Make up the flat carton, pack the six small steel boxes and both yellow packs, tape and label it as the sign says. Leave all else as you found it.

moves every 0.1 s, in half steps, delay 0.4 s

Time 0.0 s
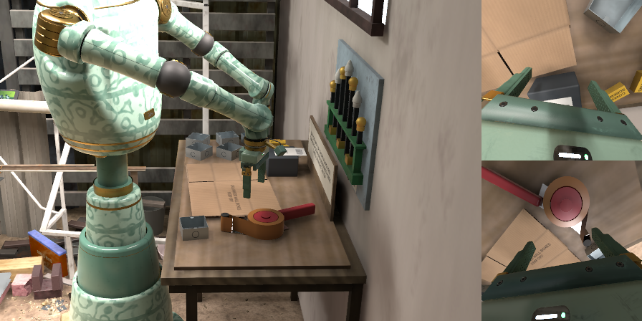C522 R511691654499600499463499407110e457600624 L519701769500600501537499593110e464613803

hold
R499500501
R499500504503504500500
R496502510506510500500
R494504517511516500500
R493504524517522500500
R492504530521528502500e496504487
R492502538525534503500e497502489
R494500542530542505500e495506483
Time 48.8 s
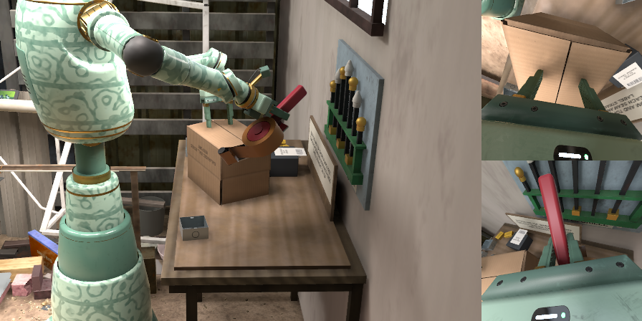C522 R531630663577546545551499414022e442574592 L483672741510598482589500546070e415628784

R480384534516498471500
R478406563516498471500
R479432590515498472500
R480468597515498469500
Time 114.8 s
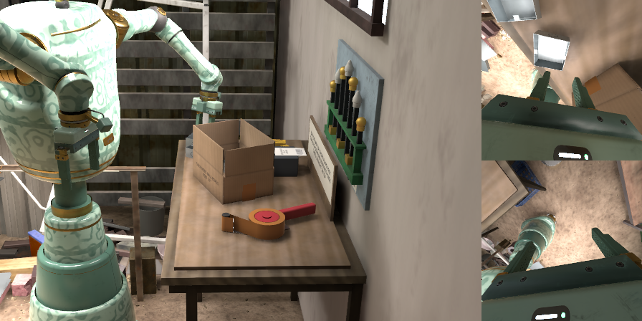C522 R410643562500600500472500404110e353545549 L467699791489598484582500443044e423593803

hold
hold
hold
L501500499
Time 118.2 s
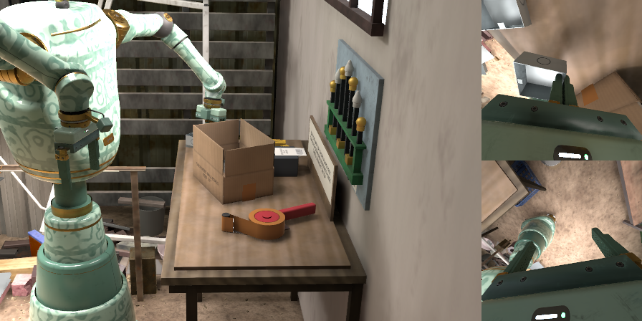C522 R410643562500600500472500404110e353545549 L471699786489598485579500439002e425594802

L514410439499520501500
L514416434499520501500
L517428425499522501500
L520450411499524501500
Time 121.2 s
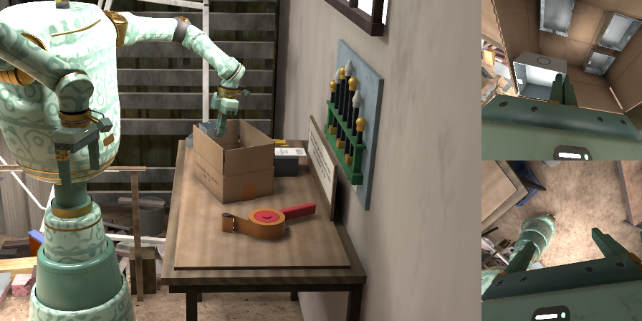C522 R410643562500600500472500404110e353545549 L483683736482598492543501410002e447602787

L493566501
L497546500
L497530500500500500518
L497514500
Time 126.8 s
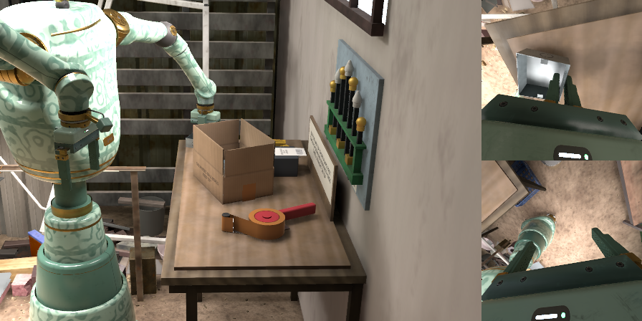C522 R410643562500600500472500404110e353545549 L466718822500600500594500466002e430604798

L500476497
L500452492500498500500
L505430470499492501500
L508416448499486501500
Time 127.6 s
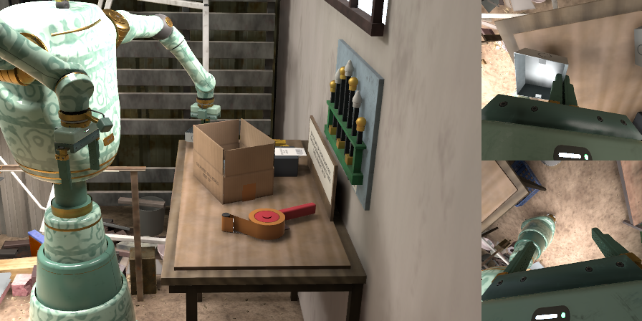C522 R410643562500600500472500404110e353545549 L467706818500600501595500470002e422594803

L514428411499476501500e482494507
L516426410499476501500
L516426410499478501500
L516430410499478501500
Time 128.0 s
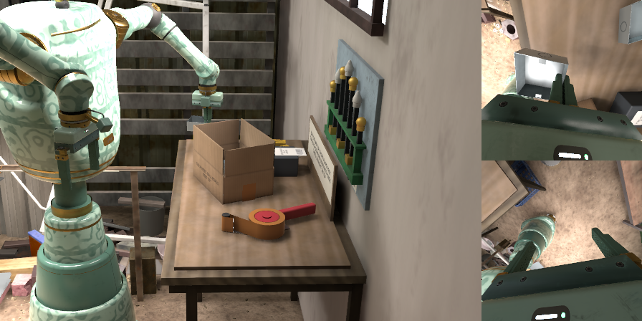C522 R410643562500600500472500404110e353545549 L469691803500600501599500483002e415589805

L521436407499476501500
L527446401499476501500
L533462396499476501500
L540478395499476501500
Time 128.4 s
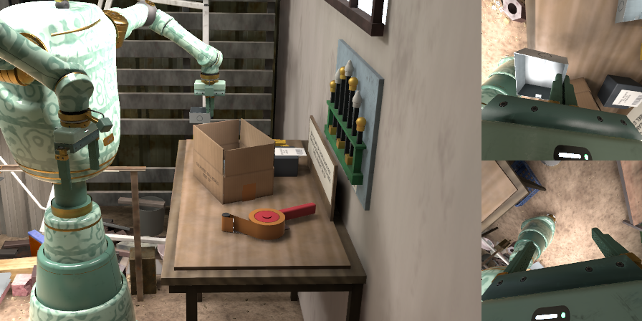C522 R410643562500600500472500404110e353545549 L473674781500600501600499503002e413587806

L547494396499476501500
L548502397500476500500
L545506400500478500500e587522443
L542504406500480500500e579512443
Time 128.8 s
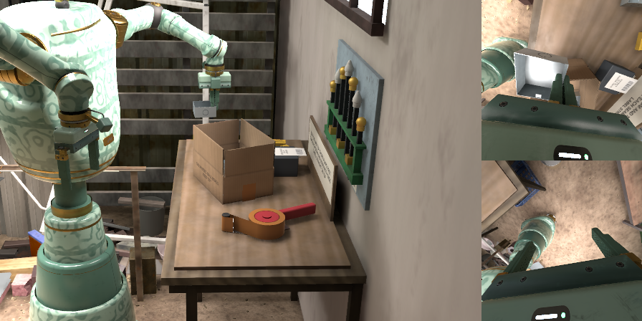C522 R410643562500600500472500404110e353545549 L480663760500600500598500521002e427591801

L534504428500484500500
L523502452499490499500
L512500478499494499500
hold
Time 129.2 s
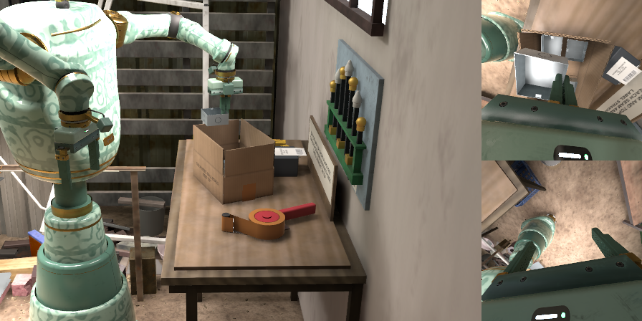C522 R410643562500600500472500404110e353544549 L490664737499600500593501537002e446596789

hold
hold
hold
hold
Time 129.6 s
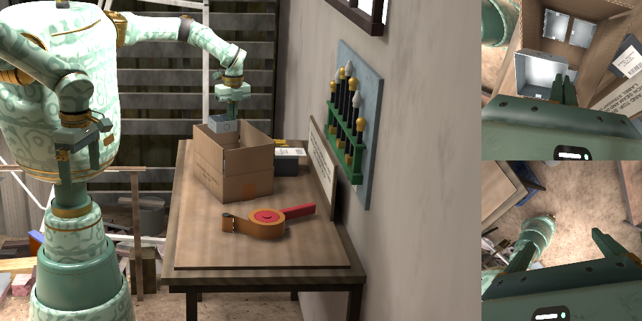C522 R410643562500600500472500404110e353545549 L494665729500600500590500544002e451597785

L499498501
hold
L499498501
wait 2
L500522500
L500548500
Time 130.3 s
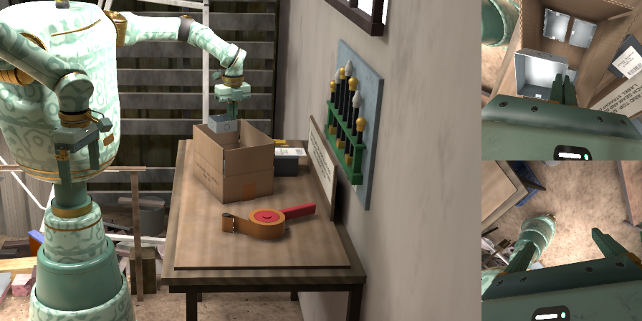C522 R410643562500600500472500404110e353545549 L494665729500600500590500544002e450597785

L500576500
L499596499
L499608499
L499612499499500499500
L496610499
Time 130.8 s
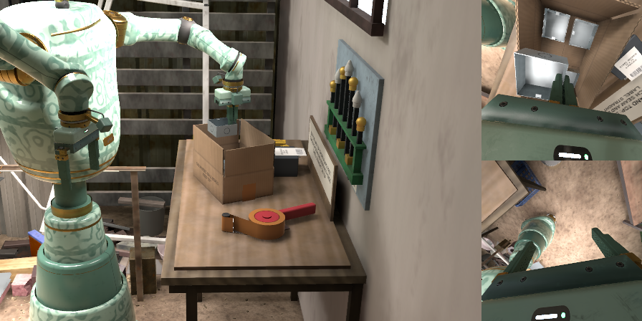C522 R410643562500600500472500404110e353545549 L494670729500600500590500544002e451599784

L492604497
L493586496
L496566499
L496546499
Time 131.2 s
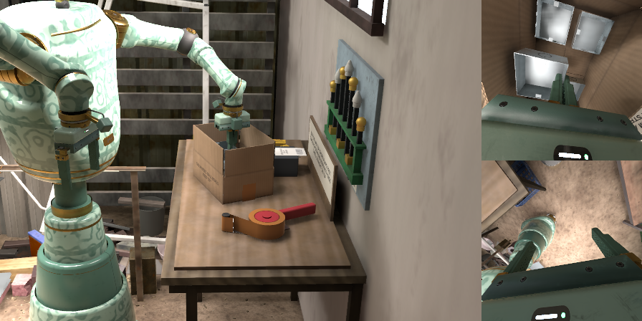C522 R410643562500600500472500404110e353545549 L494692729499600500590501544002e452608780

L496530499500500500518
L499514499
hold
hold
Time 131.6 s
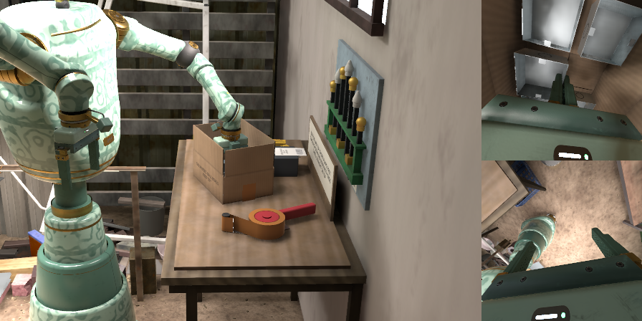C522 R410643562500600500472500404110e353545549 L492713728500600500590500544002e453619774

L500494500
L501476501
L501452501
L504424504
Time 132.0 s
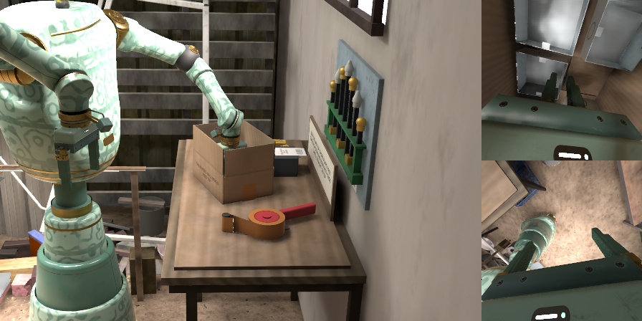C522 R410643562500600500472500404110e353545549 L492716728500600500590500544020e453620773

L507404504e500448528
L504392504
L501388501
L501386501
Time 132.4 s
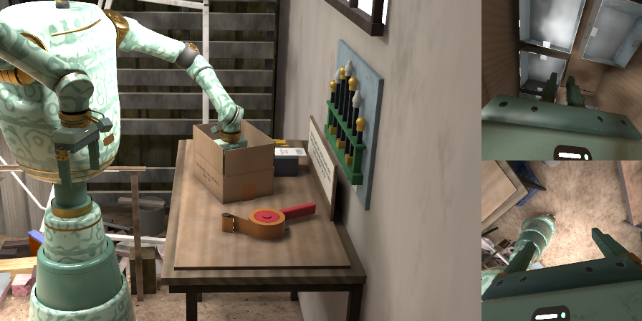C522 R410643562500600500472500404110e353545549 L493709728500600500590500544020e452615776

L497390506500498500500
L488404525500484500500
L481422552500468503500
L478454583500452503500
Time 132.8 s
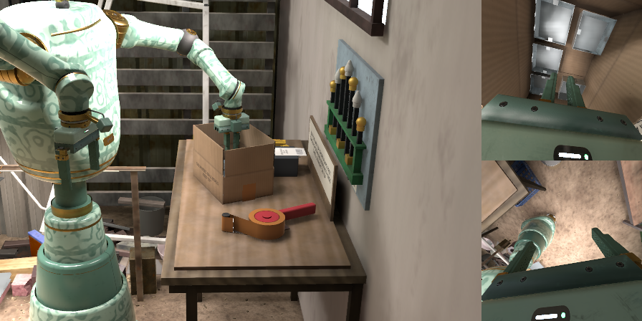C522 R410643562500600500472500404110e353545549 L494688729500600500590500544020e452606781

L479484602499442501500
L481502610499438501500
L486508612501436501500
L488508612501436501500
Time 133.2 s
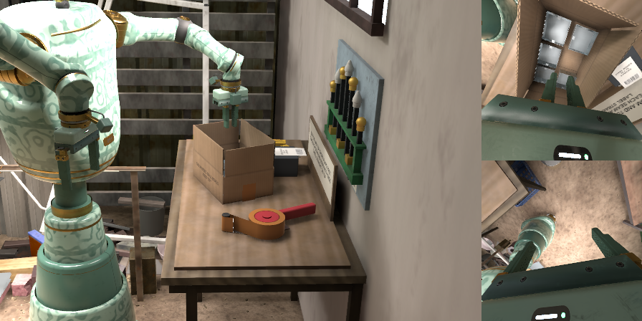C522 R410643561500600500472500404110e353545549 L491666736501600499582500558020e443596792

L488514609500436500524
L490534596500434500500
L492560580500432500500
L496584554500434500500
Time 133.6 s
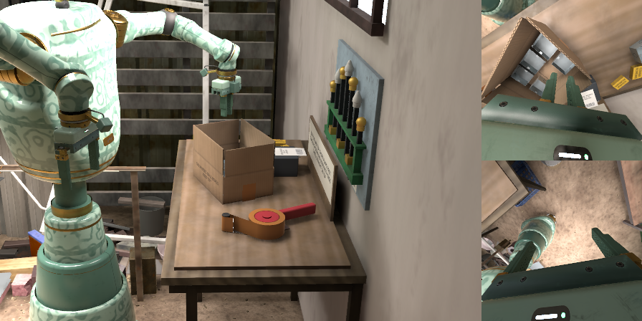C522 R410643562500600500472500404110e353545549 L488667760500600500546500589020e429592800

L498598533501438501500
L498600518501442501500
L498590516500448500500
L497568511500462497500
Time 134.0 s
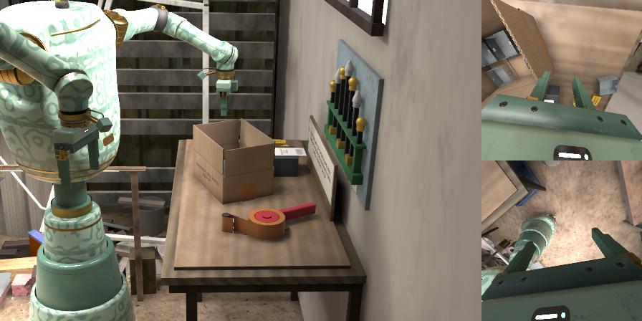C522 R410643562501600500472500404110e353545549 L486674778500600499504501600044e424591802

L498544507501476499500
L500520503
L500506500500498500500
hold
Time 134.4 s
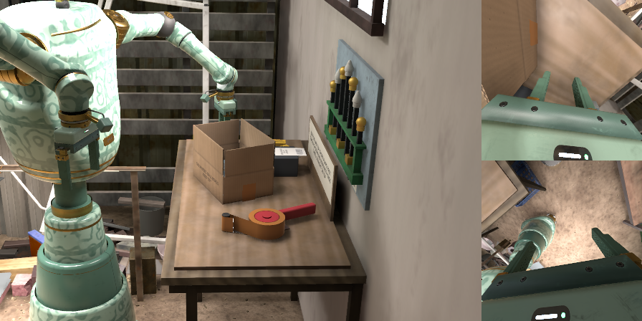C522 R410643562500600500472500404110e353545549 L486695784500600500461500592044e430597800

hold
B500502499
B499507497
L500500500 B498513495
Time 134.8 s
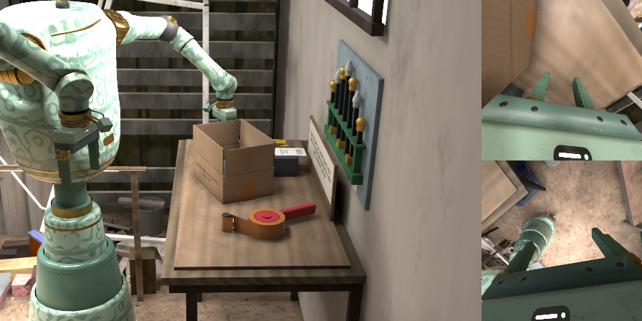C522 R410643562500600500472500404110e353545549 L486701785500600500451500587044e432599798

B497521492
B496528489
B496533487
B495537485
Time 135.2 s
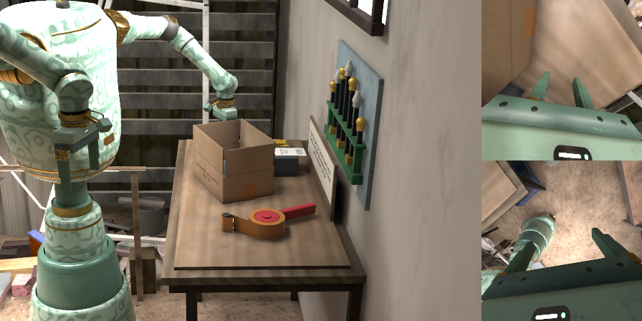C522 R410643564500600500471500404110e353545552 L487701787500600500452500588044e433599801

B495541484
B495544483
B494546482
B494546481
